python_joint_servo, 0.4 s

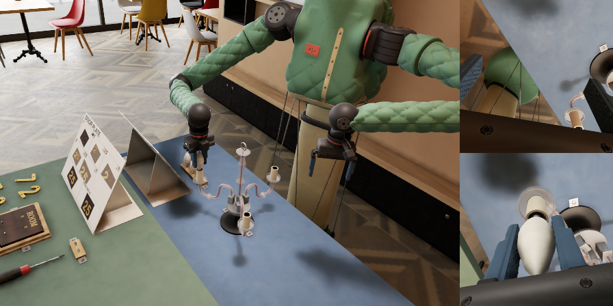R joints 37 43 -48 114 58 -103 161, 665 -217 241, -1 1 -100, -95 30 2, 33. L joints 93 61 -107 131 -99 78 101, 566 251 353, 0 0 -100, 49 -87 0, 110. Torso joints 900. Base. Camera 1525 493 1028, -69 -46 -55, -58 81 5
right.servo_j([0.654, 0.757, -0.846, 1.996, 1.010, -1.801, 2.807])
right.gripper.move(0.033)
left.servo_j([1.621, 1.069, -1.869, 2.295, -1.734, 1.365, 1.755])
left.gripper.move(0.110)
torso.move(0.900)
base.move(0.000, 0.000, 0.000)

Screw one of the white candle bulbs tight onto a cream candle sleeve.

right.servo_j([0.653, 0.753, -0.849, 1.994, 1.007, -1.800, 2.808])
right.gripper.move(0.044)
